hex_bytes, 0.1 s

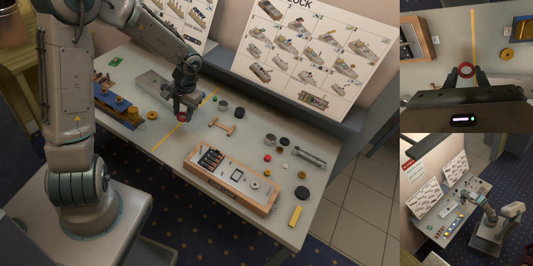R 10 658 660, 0 100 0, -83 0 55, 41. Base. Camera 745, 8 75 66, 99 -11 0

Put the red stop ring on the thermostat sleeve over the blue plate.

8489337A0800800800B83800800800
